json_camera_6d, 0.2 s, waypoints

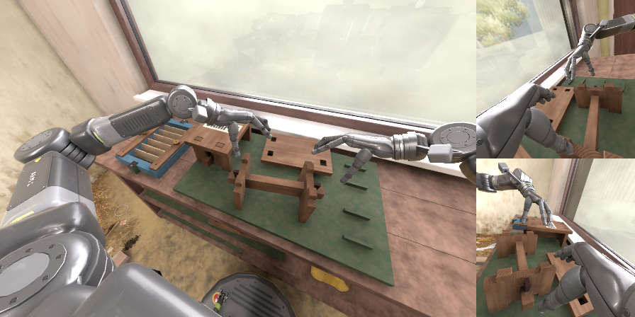R 266 16 460, -49 63 61, -58 -75 31, 95, tips 15 -8 124, 21 100 126, 4 102 125, -12 103 121, -28 100 105. L 44 -44 479, 44 74 51, -85 53 -4, 96, tips 15 8 124, 21 -102 125, 4 -102 125, -12 -103 121, -28 -101 104. Base. Camera 526, -5 -68 -73
{"right": {"position": [0.266, 0.016, 0.460], "rotation": [-0.655, 0.196, -0.730, -0.577, -0.754, 0.315], "gripper": 0.095, "thumb": [0.015, -0.008, 0.124], "index": [0.021, 0.100, 0.126], "middle": [0.004, 0.102, 0.125], "ring": [-0.012, 0.103, 0.121], "little": [-0.028, 0.100, 0.105]}, "left": {"position": [0.044, -0.044, 0.479], "rotation": [0.298, 0.415, -0.860, -0.848, 0.529, -0.038], "gripper": 0.096, "thumb": [0.015, 0.008, 0.124], "index": [0.021, -0.102, 0.125], "middle": [0.004, -0.102, 0.125], "ring": [-0.012, -0.103, 0.121], "little": [-0.028, -0.101, 0.104]}, "base": [0.000, 0.000, 0.000]}

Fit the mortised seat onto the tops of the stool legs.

{"right": {"position": [0.273, 0.009, 0.467], "rotation": [-0.721, 0.031, -0.692, -0.448, -0.783, 0.431], "gripper": 0.095, "thumb": [0.015, -0.009, 0.124], "index": [0.021, 0.102, 0.126], "middle": [0.004, 0.102, 0.125], "ring": [-0.012, 0.103, 0.121], "little": [-0.028, 0.102, 0.104]}, "left": {"position": [0.045, -0.046, 0.481], "rotation": [0.419, 0.302, -0.856, -0.787, 0.591, -0.177], "gripper": 0.096, "thumb": [0.015, 0.008, 0.124], "index": [0.021, -0.102, 0.125], "middle": [0.004, -0.103, 0.125], "ring": [-0.012, -0.104, 0.121], "little": [-0.028, -0.102, 0.104]}, "base": [0.000, 0.000, 0.000]}
